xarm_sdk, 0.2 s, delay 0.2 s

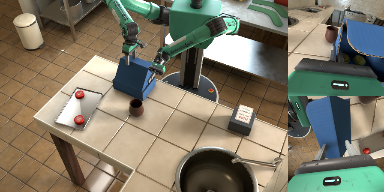R 592 -289 201, 10 -3 -99, 97 -24 11, 63. L 636 -169 103, 94 -23 -25, -24 -97 -1, 2. Base. Camera 1840 200 1404, -62 -21 -75, -29 96 -2
right.set_servo_cartesian([591.7, -289.0, 201.0, 173.8, 0.1, 76.2])
right.set_gripper_position(485)
left.set_servo_cartesian([636.4, -169.5, 103.4, -178.1, -75.4, -15.5])
left.set_gripper_position(17)
base.move(0.0, 0.0, 0.0)

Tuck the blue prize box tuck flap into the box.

right.set_servo_cartesian([609.3, -293.5, 172.3, 173.9, 0.5, 76.2])
right.set_gripper_position(447)
left.set_servo_cartesian([637.1, -169.4, 104.5, -177.2, -75.1, -16.0])
left.set_gripper_position(0)
base.move(-0.2, 0.1, 0.0)
